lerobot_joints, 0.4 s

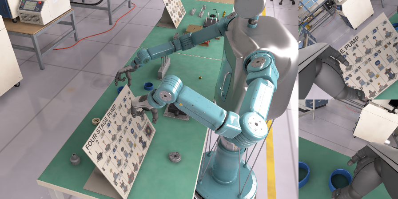R joints 58 24 -59 60 32 -46 67, 674 -190 849, 14 35 -93, 93 -37 0, 44, tips 15 6 125, 15 87 126, 6 44 74. L joints 61 69 -33 96 87 -77 2, 506 386 1108, -4 -13 -99, -94 34 -1, 45, tips 16 -6 124, 15 -88 126, 6 -43 74. Torso joints 337. Base. Camera 457 1137 1783, 3 -79 -62, -100 -4 0
{"right_j1.pos": 58.1, "right_j2.pos": 23.9, "right_j3.pos": -58.6, "right_j4.pos": 59.6, "right_j5.pos": 32.2, "right_j6.pos": -46.2, "right_j7.pos": 67.3, "right_grip.pos": 46, "right_thumb_x.pos": 15.3, "right_thumb_y.pos": 6.1, "right_thumb_z.pos": 124.5, "right_index_x.pos": 15.0, "right_index_y.pos": 86.9, "right_index_z.pos": 125.6, "right_middle_x.pos": 6.0, "right_middle_y.pos": 43.6, "right_middle_z.pos": 74.3, "left_j1.pos": 61.3, "left_j2.pos": 69.2, "left_j3.pos": -33.2, "left_j4.pos": 96.1, "left_j5.pos": 87.3, "left_j6.pos": -77.3, "left_j7.pos": 2.1, "left_grip.pos": 47, "left_thumb_x.pos": 15.6, "left_thumb_y.pos": -5.7, "left_thumb_z.pos": 124.3, "left_index_x.pos": 15.4, "left_index_y.pos": -87.6, "left_index_z.pos": 125.5, "left_middle_x.pos": 6.3, "left_middle_y.pos": -43.3, "left_middle_z.pos": 74.0, "t1.pos": 336.7, "forward.pos": 0.0, "left.pos": 0.0, "turn_left.pos": 0.0}

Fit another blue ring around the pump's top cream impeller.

{"right_j1.pos": 57.7, "right_j2.pos": 21.4, "right_j3.pos": -61.1, "right_j4.pos": 52.7, "right_j5.pos": 32.3, "right_j6.pos": -40.4, "right_j7.pos": 67.5, "right_grip.pos": 46, "right_thumb_x.pos": 15.5, "right_thumb_y.pos": 5.9, "right_thumb_z.pos": 124.5, "right_index_x.pos": 15.0, "right_index_y.pos": 87.1, "right_index_z.pos": 125.6, "right_middle_x.pos": 6.0, "right_middle_y.pos": 43.9, "right_middle_z.pos": 73.7, "left_j1.pos": 61.3, "left_j2.pos": 69.2, "left_j3.pos": -33.2, "left_j4.pos": 96.0, "left_j5.pos": 87.3, "left_j6.pos": -77.3, "left_j7.pos": 2.1, "left_grip.pos": 47, "left_thumb_x.pos": 15.7, "left_thumb_y.pos": -5.1, "left_thumb_z.pos": 124.3, "left_index_x.pos": 15.4, "left_index_y.pos": -87.7, "left_index_z.pos": 125.5, "left_middle_x.pos": 6.4, "left_middle_y.pos": -43.4, "left_middle_z.pos": 74.0, "t1.pos": 336.8, "forward.pos": -0.2, "left.pos": -0.2, "turn_left.pos": 0.0}
